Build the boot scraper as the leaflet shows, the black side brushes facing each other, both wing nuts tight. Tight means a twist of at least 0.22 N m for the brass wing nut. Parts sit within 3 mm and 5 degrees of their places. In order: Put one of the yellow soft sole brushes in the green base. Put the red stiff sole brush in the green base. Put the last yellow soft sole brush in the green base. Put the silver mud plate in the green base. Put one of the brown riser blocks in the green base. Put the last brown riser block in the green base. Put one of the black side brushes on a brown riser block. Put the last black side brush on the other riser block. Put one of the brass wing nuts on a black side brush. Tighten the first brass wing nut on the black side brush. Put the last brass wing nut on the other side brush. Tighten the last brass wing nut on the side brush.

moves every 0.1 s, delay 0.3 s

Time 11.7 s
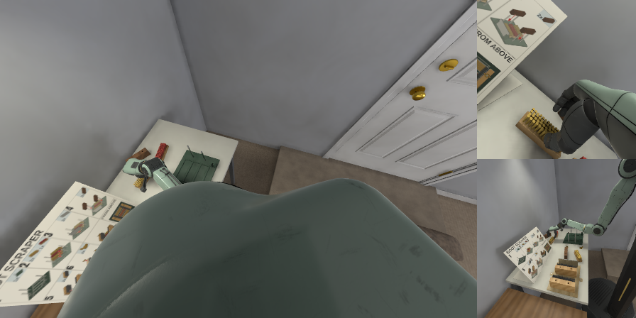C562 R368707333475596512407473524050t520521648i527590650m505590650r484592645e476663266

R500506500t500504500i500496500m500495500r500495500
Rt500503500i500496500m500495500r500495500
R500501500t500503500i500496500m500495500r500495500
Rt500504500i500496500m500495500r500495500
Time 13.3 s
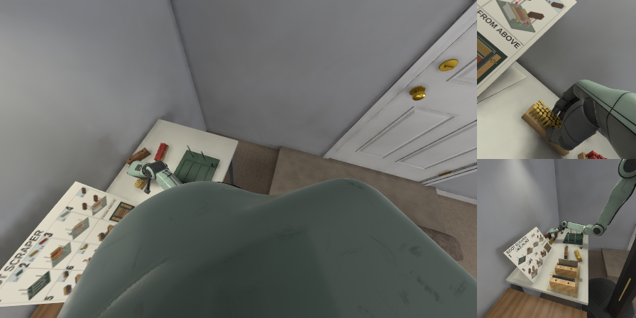C562 R368714333475596512407473524029t520531648i527580650m505578650r484577645e476663266

R503474501
R514472503500499500500
R528474507501498499500
R540484509
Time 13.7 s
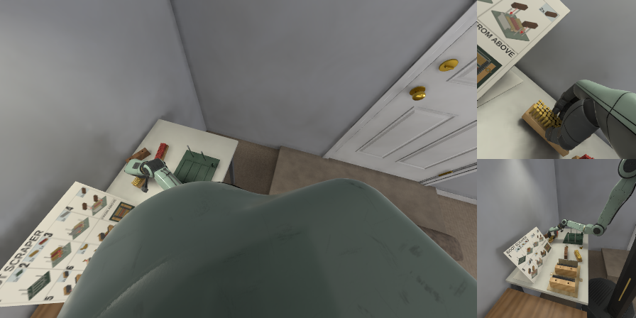C562 R368707333475596512407473524029t521531648i527580650m505578650r484576645e476663266

R547494511501498499500
R549502512502498498500
R549504512502498498500
R549505512502498498500t500534488
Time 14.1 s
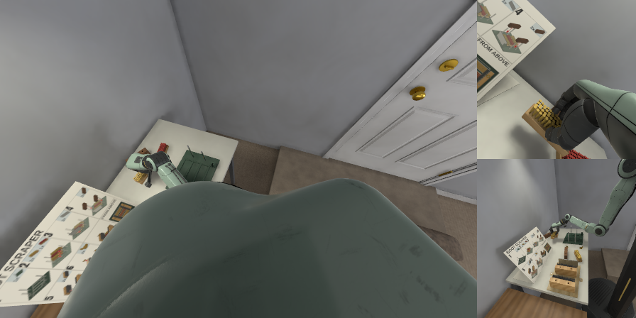C562 R379696336475596513406473522029t521531648i527580650m505578650r484576645e481664264

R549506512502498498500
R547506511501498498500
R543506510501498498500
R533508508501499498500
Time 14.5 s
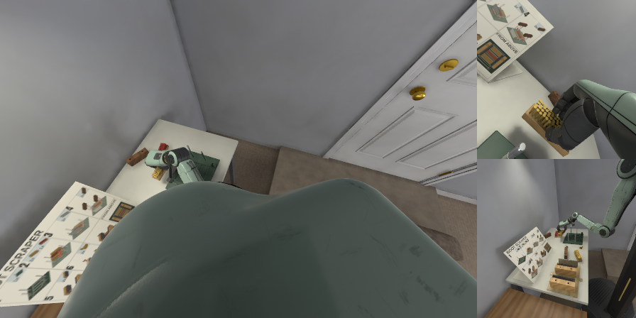C562 R401697341476596516405474518029t521531648i527580650m505578650r484576645e489666260

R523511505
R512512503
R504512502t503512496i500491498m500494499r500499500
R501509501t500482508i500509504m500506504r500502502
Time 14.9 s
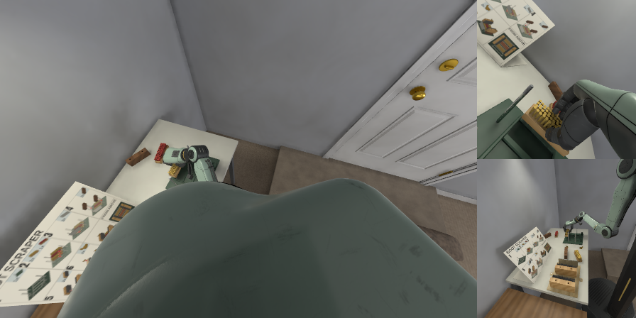C562 R419699346477596517405475515028t520532648i527580650m505578650r484576645e493666257

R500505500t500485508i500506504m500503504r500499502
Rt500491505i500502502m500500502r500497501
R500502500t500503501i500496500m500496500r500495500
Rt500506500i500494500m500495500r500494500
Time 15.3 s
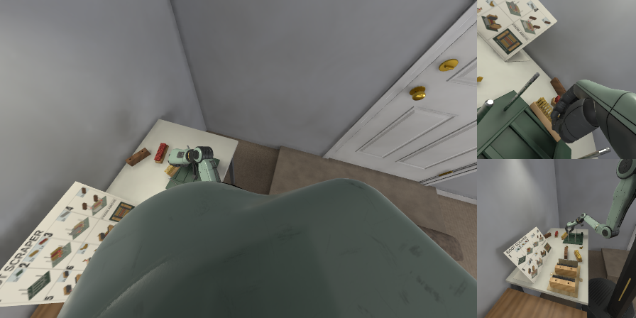C562 R422703347478596517404475516000t520554643i527569648m505568647r484573644e494666257

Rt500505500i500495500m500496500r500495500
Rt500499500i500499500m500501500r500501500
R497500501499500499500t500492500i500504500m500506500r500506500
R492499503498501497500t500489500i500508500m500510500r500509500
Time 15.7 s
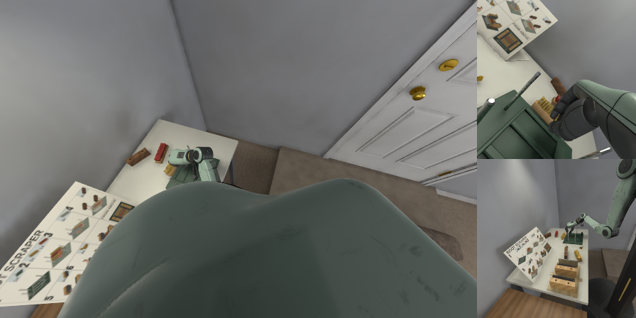C562 R422703347478596517404476516004t520546649i527570650m505568649r484569646e494666257

R486499506497501494500t500488500i500510500m500511500r500510500
R481499508495501491500t500489500i500511500m500511500r500511500
R478497510494501490500t500489500i500511500m500510500r500511500
R476496510494502489500t500489500i500511500m500510500r500511500
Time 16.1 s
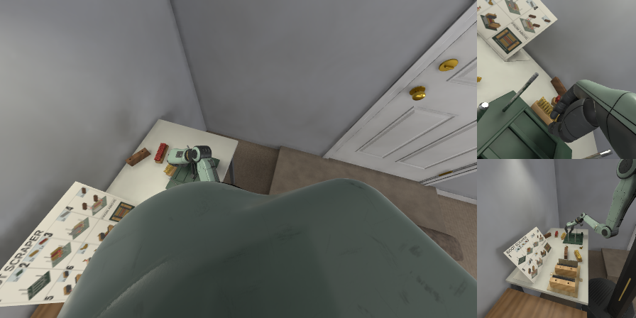C562 R420703347481597516404478517011t520541649i527571650m505572650r484572646e493666259

R476496510494502489500t500489500i500510500m500510500r500510500
R477496509495502490500
R480497508496501491500
R483498507496501493500t500499500
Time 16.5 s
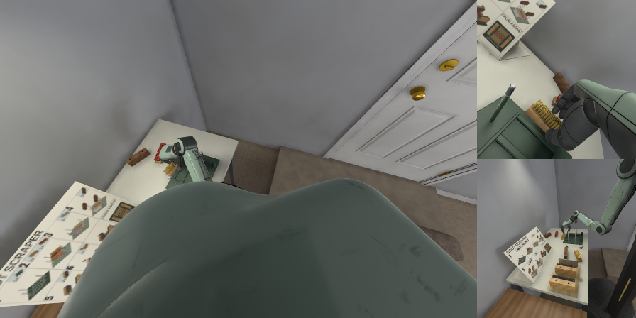C562 R412702351496600508402495520039t519527649i527586650m505586649r484586646e485663271

R486499506497501494500
R490501505498501495500
R493504502
R497506501
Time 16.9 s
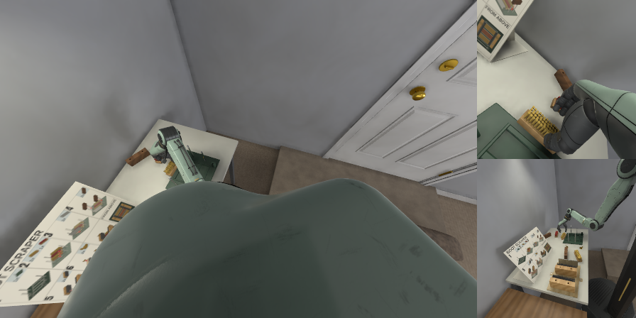C562 R403700354511599500403510522053t519520649i527592650m505592650r484593646e474658282

R500504500500500500500
hold
hold
R504510498501501503500
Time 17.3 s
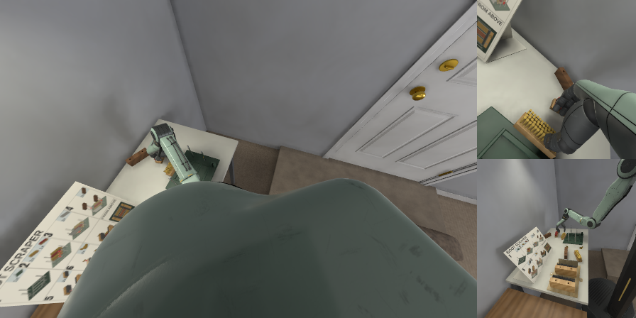C562 R400701355515599498404516522053t519520649i527592650m505592650r484593646e471655285

R509518495502502505500
R509521495502501504500
R505518498t500502500i500498500m500499500r500498500
R503515499t500505500i500495500m500496500r500495500
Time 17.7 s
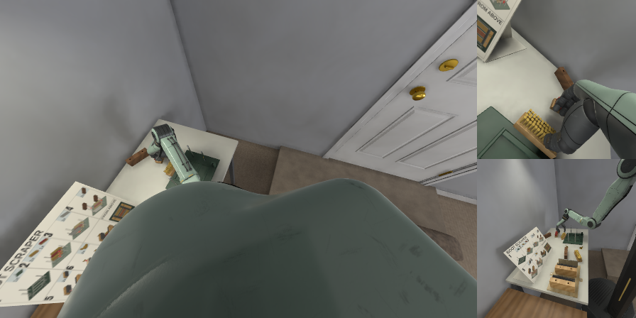C562 R401703355514599498404514523053t519520649i527592650m505592650r484593646e472656284

R502512499t500505500i500495500r500495500
R501507500t500505500i500495500m500496500r500494500
Rt500504500i500495500m500496500r500494500
Rt500504500i500495500m500496500r500495500
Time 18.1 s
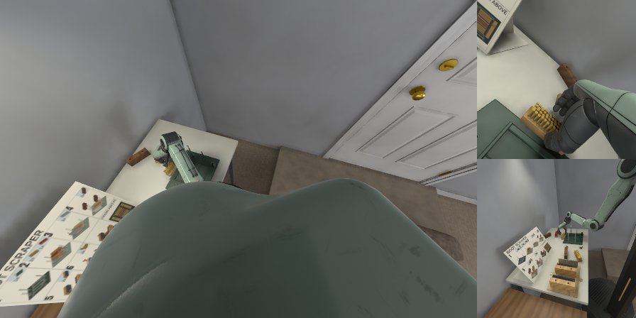C562 R403710354510599500403510524051t519521649i527591650m505592649r484592646e475659280

Rt500504500i500495500m500496500r500494500
Rt500504500i501500500m500496500r500494500
Rt500504500i500502500m500496500r500494500
Rt500499500m500496501r500498500
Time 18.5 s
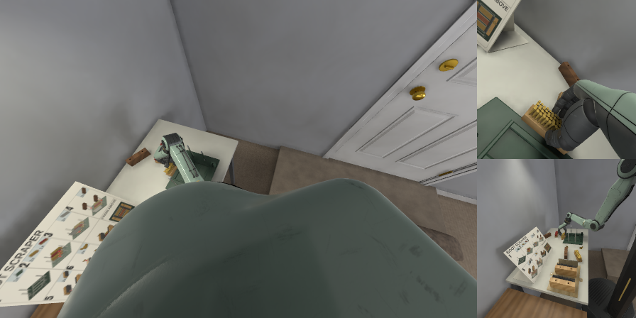C562 R404712354510599500403510524038t520528649i527584650m505585649r484583646e476659280

Rm500496501r500500499
Rt501514497i500492498m500498499r500498499
Rt502528492i500484496m500496497r500496499
Rt503537487i500480494m500492496r500495499
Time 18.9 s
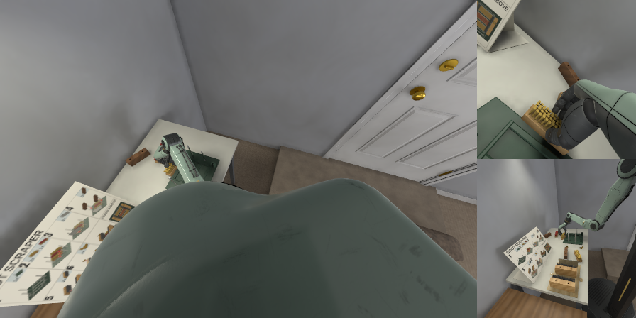C562 R404712354510599500403510524034t520530649i527584650m505581650r484578646e476659280

Rt503534487
R500499500i499479494m501490497r501495498
R501491499500500501500t502533488
R505483498501500503500
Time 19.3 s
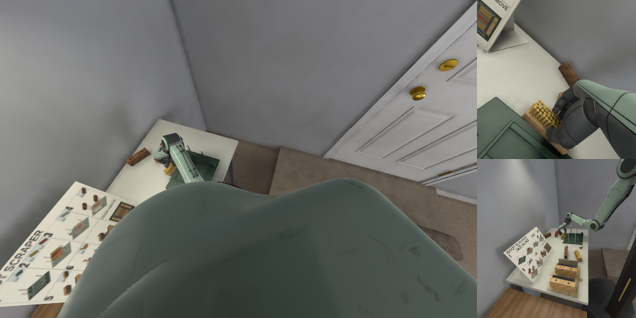C562 R404712353510599500403510524029t520533648i527582650m505580650r483578645e476659280

R516484494504499508500i500479494r500496499
R528489489507498512500
R533490487509497514500
R531487487509497514500
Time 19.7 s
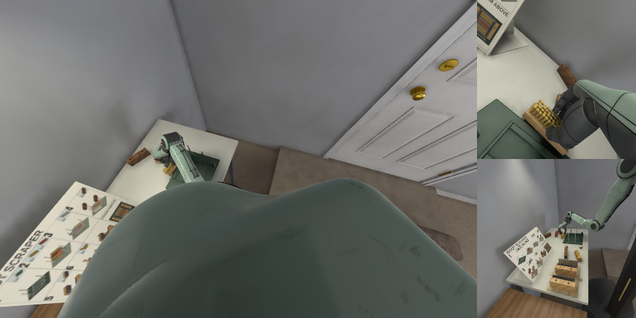C562 R405708353508600501403508524028t521533648i526582650m506580650r484577645e477660279

R526489489507498512500
R520493492505498509500
R511502496503499505500
R503510499
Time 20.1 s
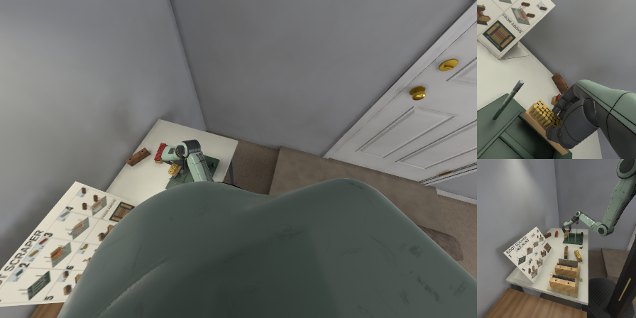C562 R416702349487598513403485520028t521533648i527582650m506580650r484577645e490665263

R500510501
R500507501t500533488m500491496
R500505500
R501504500
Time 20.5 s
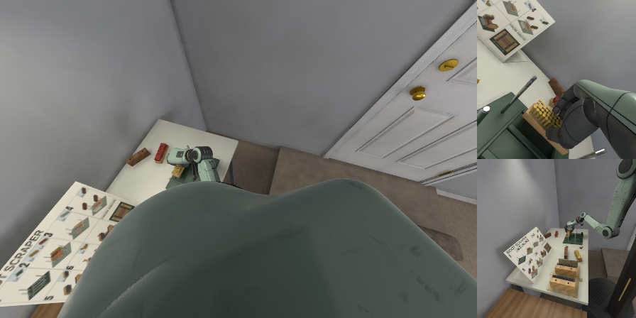C562 R422701347478596518405475517028t521533648i527582650m506580650r484577645e494667256

R501503500
R500502500
hold
hold
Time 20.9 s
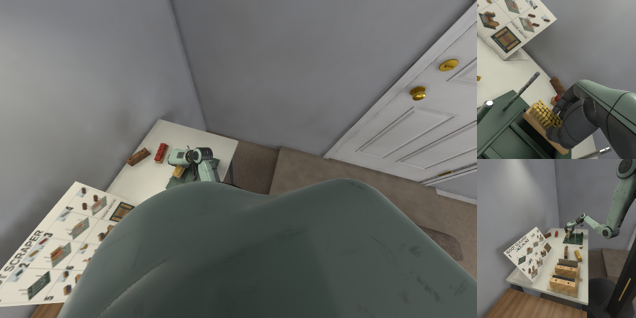C562 R422703347479596518405475517028t521533648i527582650m505580649r484577645e494667256

R499499500499499497500
R499497500498498495500
R499495501499498495500
R499497501499498495500
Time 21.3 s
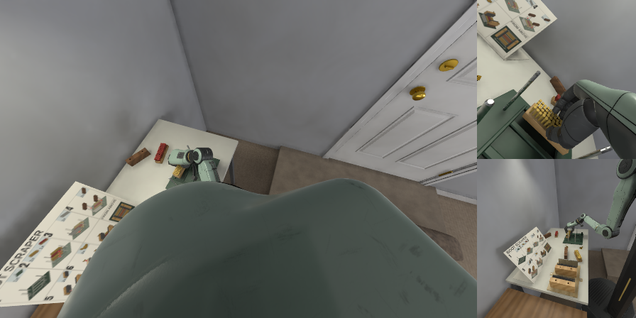C562 R422704347479596517404476517028t521533648i527582650m505580649r484577645e494667256

R499499500499498496500
R499501500499499498500
R500503500
R500504500
